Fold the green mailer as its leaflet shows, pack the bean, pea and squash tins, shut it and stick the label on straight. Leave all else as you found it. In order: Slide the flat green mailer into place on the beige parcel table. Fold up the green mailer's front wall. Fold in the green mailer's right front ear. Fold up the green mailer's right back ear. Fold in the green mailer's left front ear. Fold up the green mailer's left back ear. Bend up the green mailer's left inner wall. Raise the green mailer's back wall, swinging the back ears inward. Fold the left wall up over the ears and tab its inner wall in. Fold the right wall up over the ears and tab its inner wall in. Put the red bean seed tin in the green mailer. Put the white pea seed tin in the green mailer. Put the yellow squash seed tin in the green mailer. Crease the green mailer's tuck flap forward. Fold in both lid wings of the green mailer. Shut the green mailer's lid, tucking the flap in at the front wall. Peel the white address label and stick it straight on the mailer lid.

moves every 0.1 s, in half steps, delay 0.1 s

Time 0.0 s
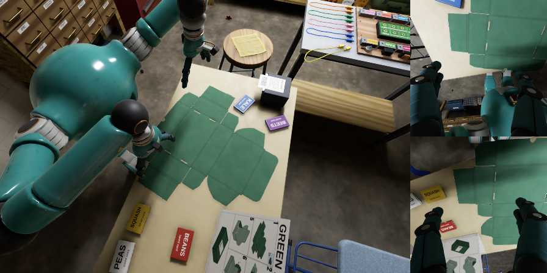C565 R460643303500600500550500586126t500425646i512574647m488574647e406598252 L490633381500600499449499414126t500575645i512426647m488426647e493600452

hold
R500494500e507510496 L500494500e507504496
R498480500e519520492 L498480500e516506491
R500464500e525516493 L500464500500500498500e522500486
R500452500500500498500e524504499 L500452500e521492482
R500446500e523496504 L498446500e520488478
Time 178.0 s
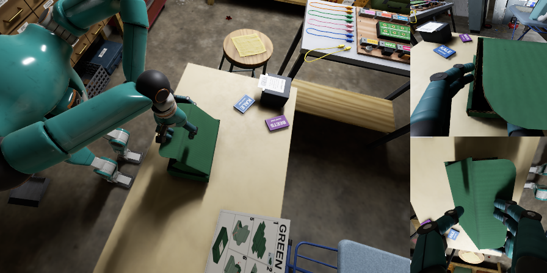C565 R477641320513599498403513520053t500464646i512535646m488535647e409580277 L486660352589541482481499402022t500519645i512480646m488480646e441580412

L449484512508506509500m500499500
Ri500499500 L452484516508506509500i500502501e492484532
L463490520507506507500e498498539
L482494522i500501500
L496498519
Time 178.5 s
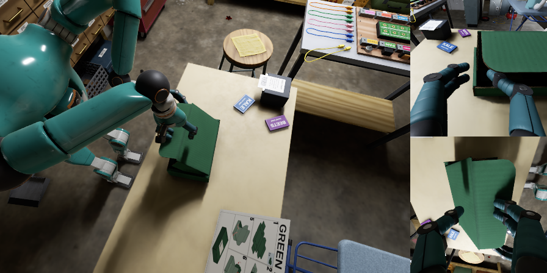C565 R477641320513599498403513520053t500464646i512535646m488535647e409580277 L474657356586548480475504403030t500524646i512476647m488476646e439577420

L502500522
L506502529
L516500552501500504500e496522584
L530500578501502506500e486540633
L565504569501504516500e473538634
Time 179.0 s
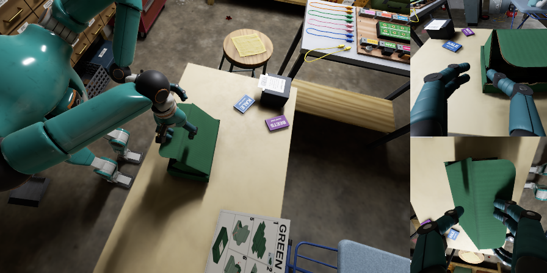C565 R477641320513599498403513520053t500464646i512534646m488535647e409580277 L476657366585549480475504403030t500524646i512477646m488477646e438581438

Rm500499500 L605508528502510532500e474516576
L617508495504512540500
L605502483503512536500
L591502484502510532500e513492463
L589502485502508530500e522514465
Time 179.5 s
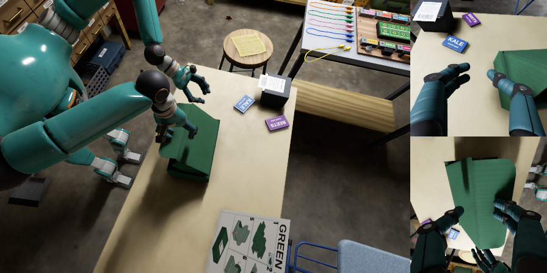C565 R477641320513599498403513520053t500464646i512534646m488534647e409580277 L502659370566571476467498406030t500524646i512477646m488477646e436581443

L586504483502508530500e531538463
L586506483501510528500e541560457
L577508468501510526500e541564439
Ri500501501 L559520435501508524500
L531528400502506518500
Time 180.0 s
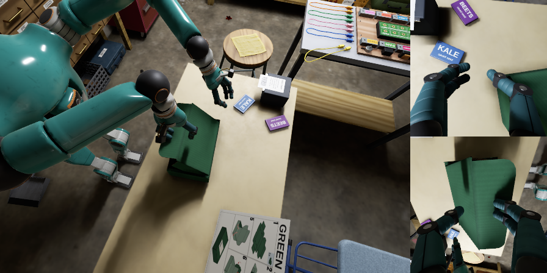C565 R477641320513599498403513520052t500464646i512534646m488534647e409580277 L523661364543586472461489408030t500524646i512477646m488477646e446596427

L501530384
L483530383500500500500
Rm500501500 L477530384
Ri500501500 L475530393
L471528416500500500500
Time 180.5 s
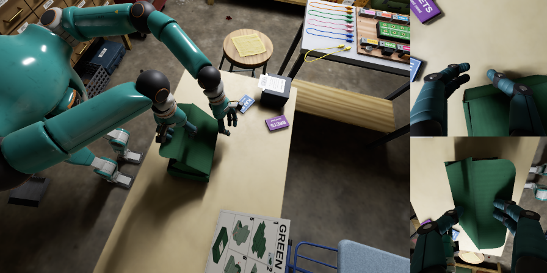C565 R477641320513599498403513520053t500464646i512534647m488534647e409580277 L521669333537589471460487409030t500524646i512477646m488477646e448605400

L471522447
L473516475
L480510490e496486501
Ri500501500 L489504498
hold
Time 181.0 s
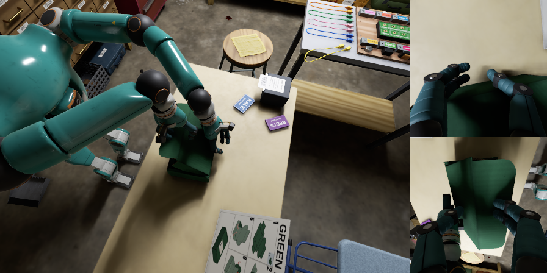C565 R477641320513599498403513520053t500464646i512534647m488535647e409579277 L515674323537588471460487409030t500524646i512477646m488477646e447604395

L500502500
Ri500501500
R500504500
R500514498
R499526496500498498500i500501500
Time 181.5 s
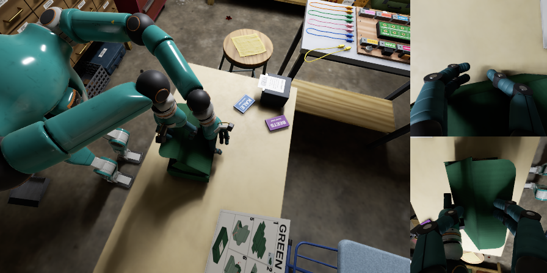C565 R477641320513599498403513520053t500464646i512534646m488535647e409580276 L515674323537589471460487409030t500524646i512477646m488477646e447604395

R499534496
R503538495500500498500
R511538494499500494500m500499500
R515536493496500493500i500499500
R519534494498500492500i500498500m500497500
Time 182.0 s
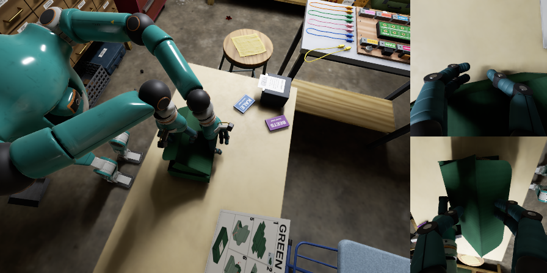C565 R478649319516599498403516519055t500464646i512537646m488537647e410583275 L515674323537588471460487409030t500524646i512477646m488477646e447604395

R523532493498500492500i500497500 Lt500501500
R521530494i500496500m500496500
R515526495499500494500m500495500
R507522496498500492500i500495500
R502518498498500488500m500494500
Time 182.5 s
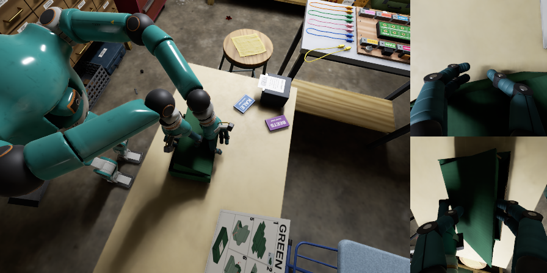C565 R482656319520598497404520518056t500464646i512537646m488537647e411586275 L515674323537588471460487409030t500524646i512477646m488477646e447604395

R498518498495500485500i500494500
R496518499497500482500m500494500
R494518499497500482500i500495500m500494500
R492516502497500484500
R490516502498500488500e494488499
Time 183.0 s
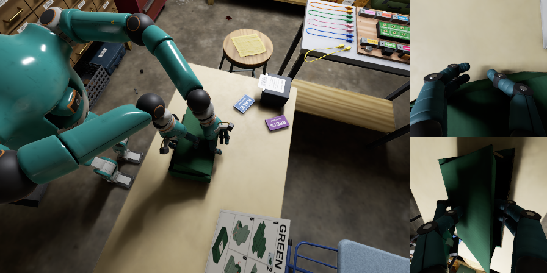C565 R480660319533594494407533517052t500464646i512533647m488533647e409583272 L515674323537589471460487409030t500524646i512477646m488477646e447604395

R492514502500500492500
Rt500502500m500498500
R500504500t500504500i500499500m500499500 L500500500
hold
Rt500505499i500499500
R498506500i500501500m500500499
R492512502498500498500t500505499
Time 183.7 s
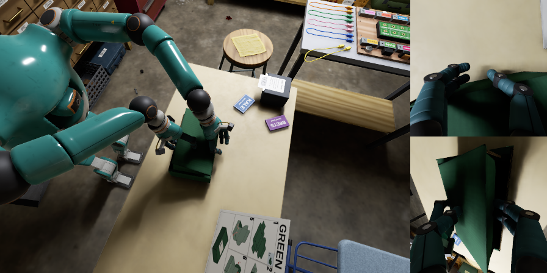C565 R479662319537593494409538517053t500462646i512533647m488533647e408582271 L515674323537589471460487409030t500524646i512477646m488477646e447605396

R488516500499500504500t500506499
R492512500503500518500t500504500i500499500m500499500 Lt500501499
R492512500506500531500t500507499i500495499m500495499
R490514500508500539500t500508499i500494499
R488520500508500541500 Lt500501500
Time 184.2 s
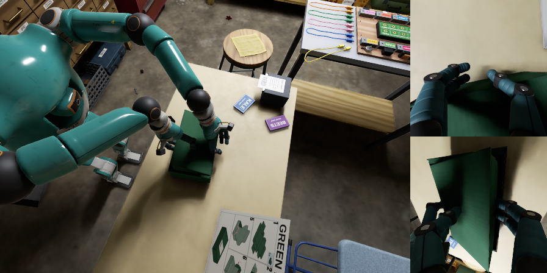C565 R477664319524597495405525518058t500460645i512535647m488535646e411586273 L515674323537589471460487409031t500525645i512477646m488477646e447605396

R488524500507500537500m500495500
R488526500505500534500t500510499i500494499m500494500
R492524500503500528500t500511499i500494499 Lt500500501
R496518499504500520500t500502501i500503501m500503501
R496512499i500505501
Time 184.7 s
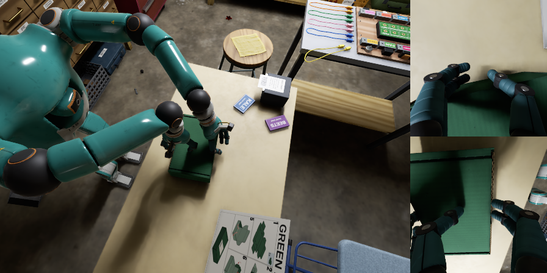C565 R475668319498600500402498518046t500466644i512529646m488530646e415594278 L515674323537589471460487409031t500525645i512477646m488477646e447604396

Rm500504500
Rt500499501i500502500
hold
R498508498t500506501i500493500m500493500 L504498501t500508500i500493500m500493500
R496492501500498502500t500511501i500488500m500488500 L515488505t500509500
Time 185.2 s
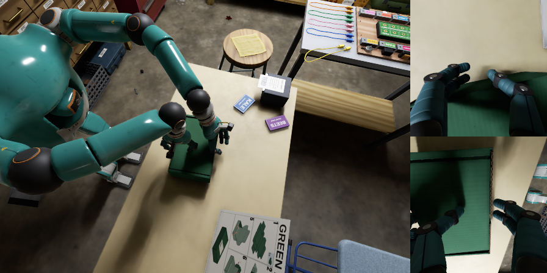C565 R474667319497600501402497518051t500465645i512533647m488533646e415594277 L515674323537589471460487409033t500526646i512476646m488476646e447605396

R498474498502494498500t500512500i500488500m500488500 L522470518t500508500
R505452493505482493500t500503499i500497499m500498499 L519442543t500502500
R513448485508466490500t500510497i500492498m500492498 L515428566505506493500
R522466477512446489500t500503500i500498500m500498500 L518438580518522480500
R527486470515434491500t500512497i500491498m500491498 L523460583530540466500t500499500
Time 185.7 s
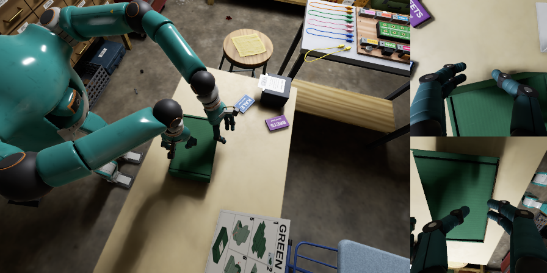C565 R477658317502600506400503493025t500479644i512521646m488521645e413592272 L520660336541587474453495412045t500532646i512470647m488470646e447596406

R530494468516430489500t500499501i500501501m500501501 L525484577540552455500
R528494468517430484500e495520473 L525498575545558450500
R528494468517430482500 L528502578549560448500e487468556
R528492468515430481500 L532500590551558449500
R529496470514430479500 L536504601556554452500
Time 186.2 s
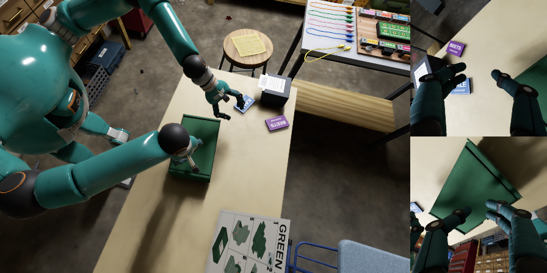C565 R485656309505597524425520437026t500478645i512521647m488521646e412598266 L528657358566572480428553455045t500532646i512470647m488470646e444588423

R529494470513430475500 L543504614556548454500e492510573
R529494470513432473500 L549502623553540459500e491520577
R527494472513438475500 L551500626544532467500e486530584
R520496480510452480500 L552500628530520478500
R513498485506470487500 L552508620514510487500e488536562
